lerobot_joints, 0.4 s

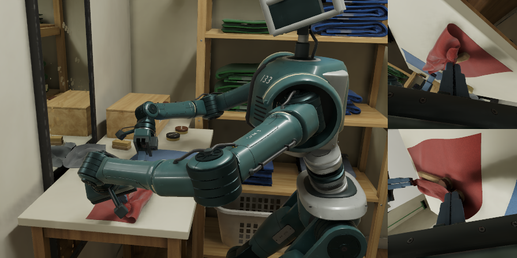R joints 58 29 -65 89 94 -65 43, 476 10 48, -6 70 -71, 5 -71 -70, 0. L joints 73 58 -86 88 -54 63 -54, 479 199 51, -4 -71 -70, 92 24 -30, 2. Torso joints 333. Base. Camera 191 1116 542, 11 -95 -30, -99 -12 2
{"right_j1.pos": 58.0, "right_j2.pos": 28.6, "right_j3.pos": -64.7, "right_j4.pos": 89.0, "right_j5.pos": 93.8, "right_j6.pos": -65.0, "right_j7.pos": 42.6, "right_grip.pos": 0, "left_j1.pos": 72.9, "left_j2.pos": 57.6, "left_j3.pos": -85.9, "left_j4.pos": 87.7, "left_j5.pos": -53.6, "left_j6.pos": 63.2, "left_j7.pos": -53.5, "left_grip.pos": 2, "t1.pos": 333.3, "forward.pos": 0.0, "left.pos": 0.0, "turn_left.pos": 0.0}

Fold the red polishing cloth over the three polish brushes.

{"right_j1.pos": 56.9, "right_j2.pos": 30.1, "right_j3.pos": -65.2, "right_j4.pos": 90.8, "right_j5.pos": 93.3, "right_j6.pos": -60.3, "right_j7.pos": 57.2, "right_grip.pos": 0, "left_j1.pos": 72.2, "left_j2.pos": 58.8, "left_j3.pos": -86.7, "left_j4.pos": 88.5, "left_j5.pos": -51.2, "left_j6.pos": 59.7, "left_j7.pos": -41.2, "left_grip.pos": 0, "t1.pos": 334.2, "forward.pos": 0.0, "left.pos": 0.0, "turn_left.pos": 0.0}
